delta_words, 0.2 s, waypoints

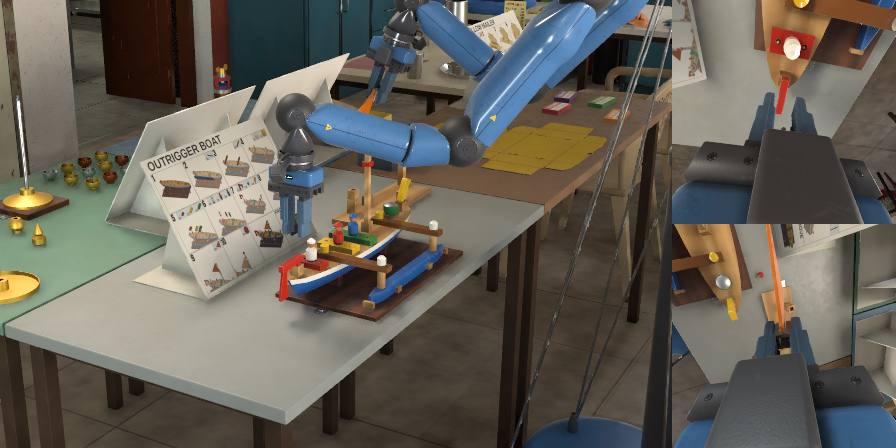R 90 580 2397, -33 94 -1, -82 -28 51, 18. L -77 735 1964, -1 100 -3, 86 0 -51, 24. Base. Camera 901, 0 35 94, 100 0 0

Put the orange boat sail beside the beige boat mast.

R left 28 up 25 near 143 tipnear 3 ccw 1 tipright 6 close 9 L right 0 tipaway 0 close 1 B499499500
